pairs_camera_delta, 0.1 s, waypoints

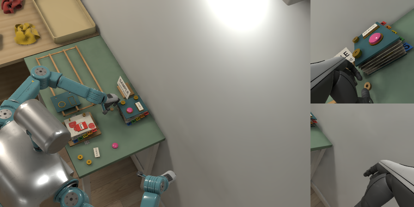R 43 364 1574, -12 55 82, 76 -48 43, 72, tips 15 -12 123, 16 106 124, 6 44 74. L -245 25 1959, -13 56 82, -70 54 -47, 13, tips 18 -27 106, 17 -67 108, 6 -43 74. Base. Camera 1665, 12 -56 -82

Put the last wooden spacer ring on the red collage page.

R: position x=+0 y=+0 z=+0 grip=-1 thumb thumb_x=+0 thumb_y=+0 thumb_z=+0 index index_x=+0 index_y=+0 index_z=+0 middle middle_x=+0 middle_y=+0 middle_z=+0 | L: position x=-1 y=+12 z=+13 rotation rx=+0.3 ry=+0.3 rz=-0.1 index index_x=+0 index_y=+0 index_z=+0 middle middle_x=+0 middle_y=+0 middle_z=-1 | base forward=+0 left=+0 turn_left=+0.0
